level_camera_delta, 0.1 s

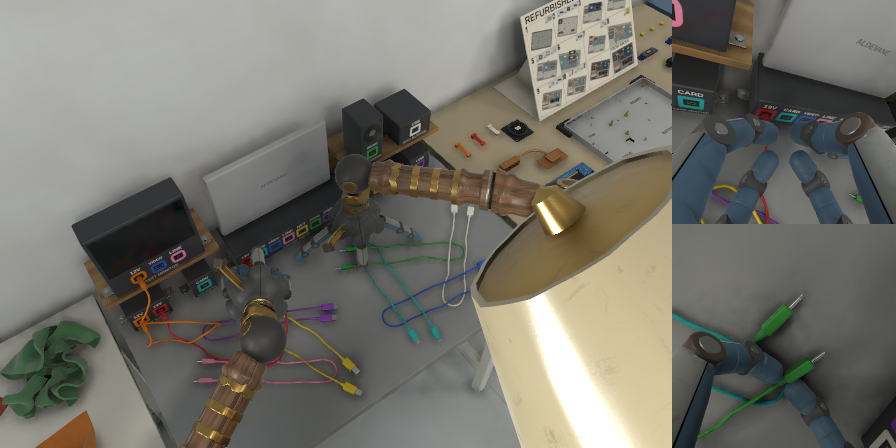R -4 1183 812, 1 100 0, -17 0 99, 11, tips 0 -15 161, 146 0 157, 0 15 163, -146 0 157. L -229 1056 680, -21 52 83, 16 -82 55, 23, tips 0 22 178, 21 0 178, 0 -21 178, -22 0 178. Base. Camera 1184, -4 80 60, 100 5 0

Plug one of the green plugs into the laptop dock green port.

R499502500500500500498t500498502i501500500m500494499r500500500 L501476486513501481491t500498499i496500498m500503498r503500498 B500500500
